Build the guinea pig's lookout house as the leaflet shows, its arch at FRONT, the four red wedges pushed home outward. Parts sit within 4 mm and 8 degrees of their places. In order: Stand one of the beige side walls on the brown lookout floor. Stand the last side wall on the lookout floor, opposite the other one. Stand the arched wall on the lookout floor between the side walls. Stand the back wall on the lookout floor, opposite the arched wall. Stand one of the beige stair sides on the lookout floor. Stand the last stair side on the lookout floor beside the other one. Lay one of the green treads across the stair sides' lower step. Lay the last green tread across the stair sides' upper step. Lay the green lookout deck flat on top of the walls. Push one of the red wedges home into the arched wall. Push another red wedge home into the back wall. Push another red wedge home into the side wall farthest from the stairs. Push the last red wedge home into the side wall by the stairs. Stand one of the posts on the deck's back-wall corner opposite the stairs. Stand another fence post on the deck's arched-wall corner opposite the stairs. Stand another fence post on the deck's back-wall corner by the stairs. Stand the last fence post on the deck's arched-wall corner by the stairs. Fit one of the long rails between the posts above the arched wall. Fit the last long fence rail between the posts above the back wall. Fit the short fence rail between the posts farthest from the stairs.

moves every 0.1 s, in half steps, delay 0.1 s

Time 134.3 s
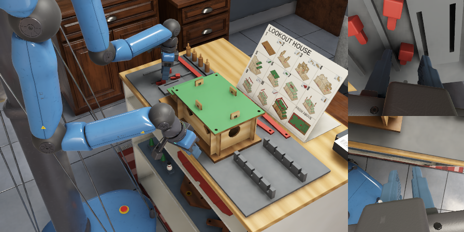C540 R508732478539589523576483438020e406688456 L479752617483598499509500400040e426689568

R504498488477474491500
R504498488477474491500
R502500489476476493500
R502498489477478494500
R503498492482480495500
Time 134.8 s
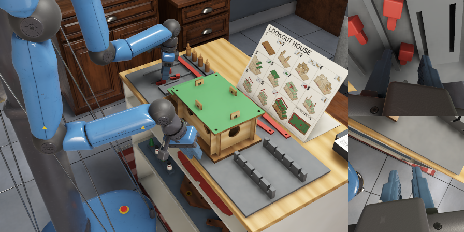C540 R509731475541590512587465466020e407688455 L479752617483598499509500400040e426689568

R502500494488486496500
R501500496494492498500
hold
hold
L500512500
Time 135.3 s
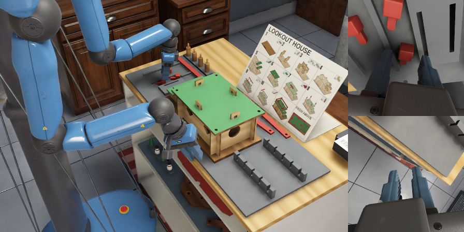C540 R510731473542590508589460480020e407688455 L479752617483598499509500400040e426689568

L500524500
L501526498
L501524498
L500514500
hold
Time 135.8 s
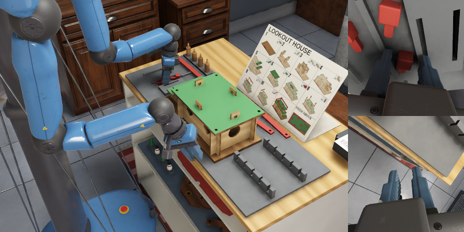C540 R510731473542590508589460479020e407688455 L479757617482598499509500400040e427689569

hold
L500500500500500500460
hold
hold
hold
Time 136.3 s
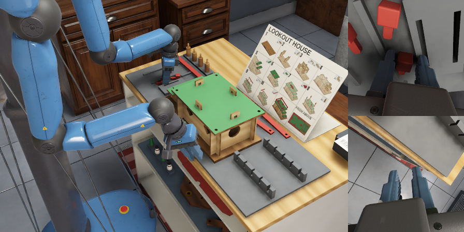C540 R509731473542590508589460479020e407688455 L479758617483598499509500400024e427689569

hold
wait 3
L499484502
L500466500501502498500
L506448492501508498500
L511438484504516498500
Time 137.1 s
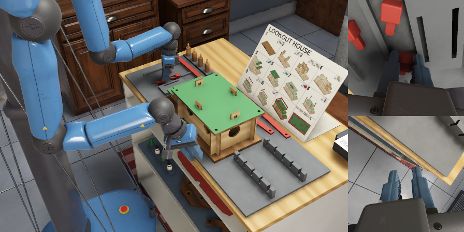C540 R510731473542590508589460479020e407688455 L479754617483599499508501400021e426689568

L516444472505526496500
L522458464506532495500
L526462462507536493500
L526462462506536492500
L526464462506536492500
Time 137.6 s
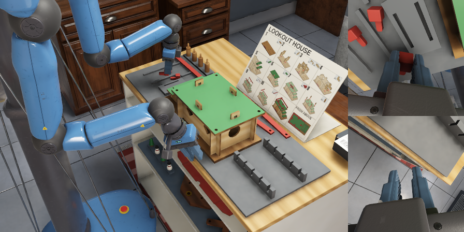C540 R509731473542590508589460479020e407688455 L483741610488599507487506401021e422689565

L526464462507536493500
L526462462507534493500
L526462462506534492500
L526462462506536492500
L527462460507536493500
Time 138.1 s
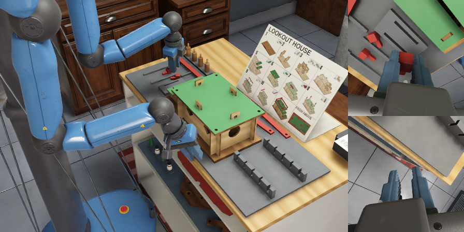C540 R509731473542590508589460479020e407688455 L491730599499599517455515412021e417689563

L527462460507536493500
L527462460507536493500
L527464460506536495500
L527466460505536493500
L529468462505536493500
